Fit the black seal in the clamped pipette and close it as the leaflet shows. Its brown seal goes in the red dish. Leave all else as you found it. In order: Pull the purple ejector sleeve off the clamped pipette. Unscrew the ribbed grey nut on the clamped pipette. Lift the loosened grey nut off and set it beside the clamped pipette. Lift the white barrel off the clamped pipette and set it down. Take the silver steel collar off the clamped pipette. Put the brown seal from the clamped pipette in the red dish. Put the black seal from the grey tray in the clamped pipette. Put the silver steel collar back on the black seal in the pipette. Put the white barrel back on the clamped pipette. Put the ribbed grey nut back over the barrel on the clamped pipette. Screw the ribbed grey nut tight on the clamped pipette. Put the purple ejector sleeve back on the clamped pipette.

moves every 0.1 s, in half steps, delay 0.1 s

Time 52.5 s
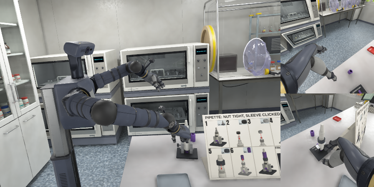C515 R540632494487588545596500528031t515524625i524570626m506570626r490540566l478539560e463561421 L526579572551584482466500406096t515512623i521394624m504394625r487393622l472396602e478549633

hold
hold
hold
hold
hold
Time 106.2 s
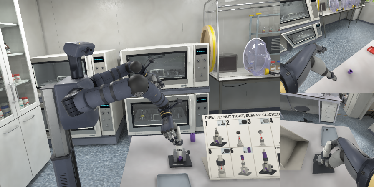C515 R539632494545588486471500404033t514522624i524570626m506570625r490541557l479540552e493549471 L526579572551584482466500406096t515512623i521394624m504394625r487393622l472396602e478549633

R500502493500406500500t501510498i499495499m501496499r500501499e460534377
R502500491501404498500t501509498m501497499r500501499l500501499e444536372
R503500492501404498500r499501499e431530380
R506500495500404500500t500510498e419534386
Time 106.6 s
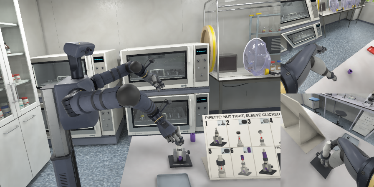C515 R539632493542588520542501409033t515521624i524570626m506570625r490542556l478541551e484554445 L526579571551584482466500406096t515512623i521394624m504394625r487393622l472396602e478549633

R505500496500404500500t500512498i499493498m500495499e411546395
R506500495501404498500t501515497i499491498m500493499r500501500
R507502498501410498500t501516497i498490498m500492498
R506500499501436498500
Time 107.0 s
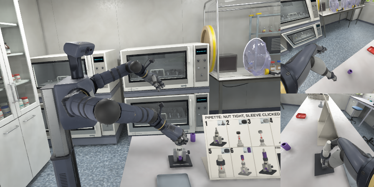C515 R539632493518589543592500460033t515523624i524570626m506570625r490543556l478542551e466561423 L526579571551584482466500406096t515512623i521394624m504394625r487393622l472396602e478549633

R504500501500458500500t501514497
R503502502500468500500t501512497i499491498m500494498
R502502501502470501500t501511498i499493498m500495499
R502502501502470501500t501510498
